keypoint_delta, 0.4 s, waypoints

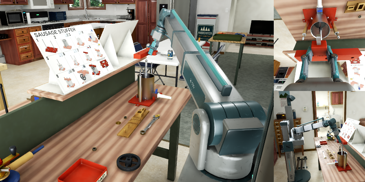R 94 283 1376, -32 93 16, -44 0 -90, 40. Base. Camera 603, 0 37 93, 100 0 0

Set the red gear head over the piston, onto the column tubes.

R513523516493498492502498509
